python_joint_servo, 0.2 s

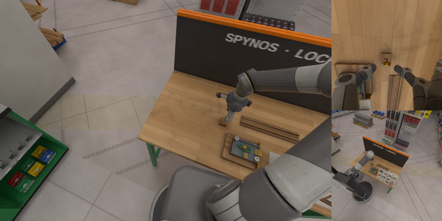R joints 43 46 49 116 -68 48 34, 558 -27 974, 6 -1 -100, 99 -9 6, 47, tips 0 -40 176, 30 125 157, 0 30 178, -30 123 158. Torso joints 880. Base. Head 17 58. Camera 7 177 1735, 51 16 -84, 29 -96 0
arm.servo_j([0.754, 0.796, 0.860, 2.020, -1.188, 0.838, 0.594])
arm.gripper.move(0.047)
arm.move_thumb(0.000, -0.040, 0.176)
arm.move_index(0.030, 0.125, 0.157)
arm.move_middle(0.000, 0.030, 0.178)
arm.move_ring(-0.030, 0.123, 0.158)
torso.move(0.880)
base.move(0.000, 0.000, 0.000)
head.move(0.297, 1.004)

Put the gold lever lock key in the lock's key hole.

arm.servo_j([0.746, 0.802, 0.851, 2.021, -1.198, 0.823, 0.611])
arm.gripper.move(0.035)
arm.move_thumb(0.000, -0.034, 0.174)
arm.move_index(0.030, 0.123, 0.158)
arm.move_middle(0.000, 0.018, 0.175)
